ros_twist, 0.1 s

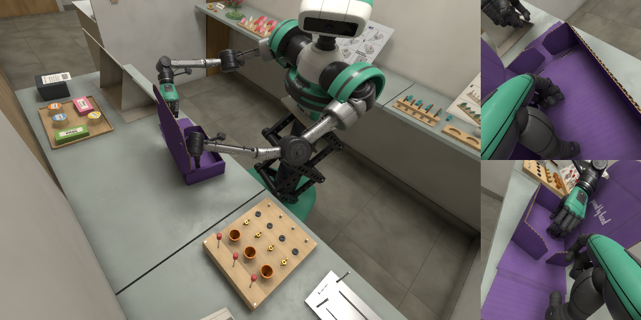R 579 -204 891, 5 26 -96, 13 96 26, 31, tips 16 15 107, 16 79 107, 6 43 74, -10 40 66, -22 39 59. L 579 25 836, -7 0 -100, -5 100 0, 66, tips 14 -4 124, 21 -87 125, 4 -84 123, -13 -88 122, -27 -88 110. Base. Camera 779 671 1574, -37 -57 -73, -89 45 11

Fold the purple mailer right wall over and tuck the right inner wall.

right_twist: {linear: {x: -0.004, y: -0.102, z: -0.145}, angular: {x: -0.33, y: 0.07, z: 0.00}}
right_gripper: {position: 0.030}
right_thumb: {thumb_x: 0.000, thumb_y: 0.000, thumb_z: 0.000}
right_index: {index_x: 0.000, index_y: 0.000, index_z: 0.000}
right_middle: {middle_x: 0.000, middle_y: 0.000, middle_z: 0.000}
right_ring: {ring_x: 0.000, ring_y: 0.000, ring_z: 0.000}
right_little: {little_x: 0.000, little_y: 0.000, little_z: 0.000}
left_twist: {linear: {x: 0.000, y: 0.000, z: 0.000}, angular: {x: 0.00, y: 0.00, z: 0.00}}
left_gripper: {position: 0.064}
left_thumb: {thumb_x: 0.000, thumb_y: 0.000, thumb_z: 0.000}
left_index: {index_x: 0.000, index_y: 0.000, index_z: 0.000}
left_middle: {middle_x: 0.000, middle_y: 0.000, middle_z: 0.000}
left_ring: {ring_x: 0.000, ring_y: 0.000, ring_z: 0.000}
left_little: {little_x: 0.000, little_y: 0.000, little_z: 0.000}
cmd_vel: {linear: {x: 0.000, y: 0.000}, angular: {z: 0.00}}
